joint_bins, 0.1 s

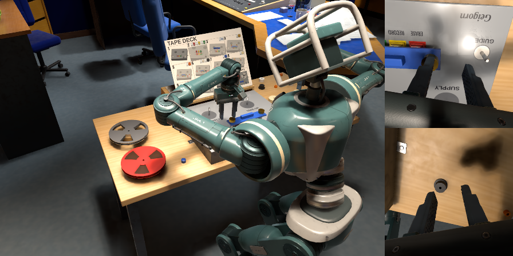R joints 105 96 -88 117 -83 106 7, 311 -452 154, 0 0 -100, 25 -97 0, 36. L joints 97 18 -80 109 -80 99 -113, 354 8 164, 0 0 -100, 43 90 0, 41. Torso joints 266. Base. Camera -332 768 838, 62 -52 -59, -65 -76 -2

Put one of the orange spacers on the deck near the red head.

125 140 128 126 123 126 115 83 127 144 130 139 129 129 135 96 128 128 128 128
